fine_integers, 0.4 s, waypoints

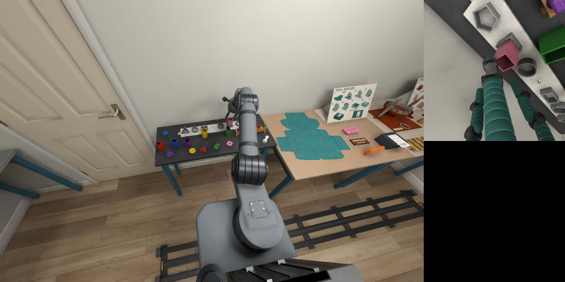R 835 -126 128, 46 2 -89, -89 -4 -46, 61. Base. Head -9 52. Camera 14 156 883, 61 -10 -79, -16 -99 0
83457,-12611,12823,-19925,19080,-4612,6146,0,0,0,-1632,9092

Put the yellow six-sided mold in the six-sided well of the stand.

80569,-5333,15811,-20812,17983,-4251,6148,0,-9,0,-1638,9088
